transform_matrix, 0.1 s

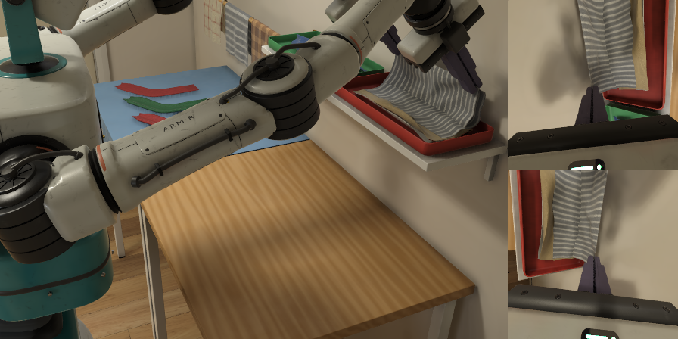R 771 -90 1191, 66 8 -75, 75 2 66, 2. L 764 129 1191, 67 -3 -74, -75 -2 -67, 2. Base. Camera 86 -823 1554, 31 81 -50, 93 -36 0
right matrix: -0.064 0.747 0.662 0.771 0.997 0.017 0.077 -0.090 0.046 0.665 -0.746 1.191; gripper: 0.002
left matrix: -0.008 -0.745 0.667 0.764 -0.999 -0.019 -0.033 0.129 0.038 -0.667 -0.745 1.191; gripper: 0.002
base: 0.000 0.000 0.000

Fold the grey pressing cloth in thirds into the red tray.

right matrix: -0.060 0.747 0.662 0.772 0.997 0.017 0.071 -0.089 0.042 0.664 -0.746 1.189; gripper: 0.000
left matrix: -0.010 -0.746 0.666 0.766 -0.999 -0.019 -0.036 0.130 0.040 -0.666 -0.745 1.189; gripper: 0.000
